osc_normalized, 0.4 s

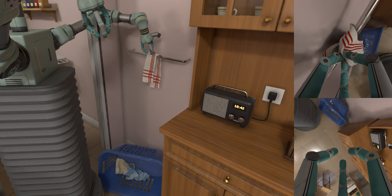R 410 -141 1320, 27 19 -94, 95 -22 23, 30, tips 0 -22 146, 20 11 146, -20 11 147. L 645 439 1126, 28 27 -92, 28 -94 -19, 6, tips 0 17 143, 3 0 146, -13 -3 143. Camera 531 -909 1400, 6 90 -43, 100 -7 0

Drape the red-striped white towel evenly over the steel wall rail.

[-0.001, -0.003, 0.000, 0.000, 0.000, 0.000, 0.59, 0.000, 0.000, 0.000, 0.000, 0.000, 0.000, 0.000, 0.000, 0.000, -0.051, -0.053, -0.071, 0.000, 0.000, 0.000, 0.93, 0.000, 0.005, 0.005, 0.019, -0.012, 0.015, -0.019, -0.012, 0.008]
